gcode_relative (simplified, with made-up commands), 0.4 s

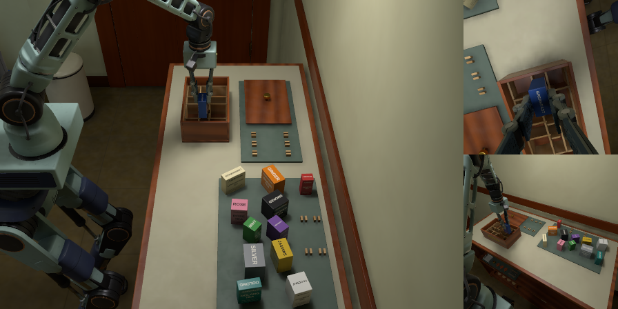R 457 267 171, 0 0 -100, -100 1 0, 25. Base. Camera 528 -906 1077, 1 71 -71, 100 -1 1

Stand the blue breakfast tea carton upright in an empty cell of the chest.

G91 G1 X-0.1 Y0.2 Z-7.7 A0.0 B0.0 C0.0 S14.0
